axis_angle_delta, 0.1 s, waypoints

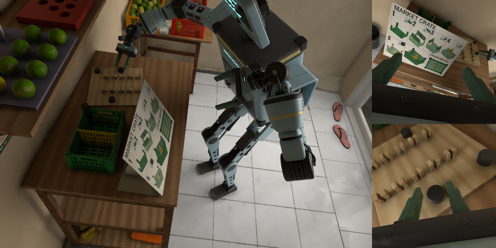R 524 -504 44, 57 58 -59, 72 -70 0, 43. L 366 209 443, 66 -45 -61, -42 -89 20, 110. Base. Camera 847 789 1145, -34 -54 -77, -90 43 10

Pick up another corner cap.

right position: 0.3 0.2 -1.0; rotation: 0.49 -0.01 -0.87 0.6
left position: 0.0 0.0 0.0; rotation: -0.72 -0.68 -0.16 0.1
base: 0.0 -0.1 0.0
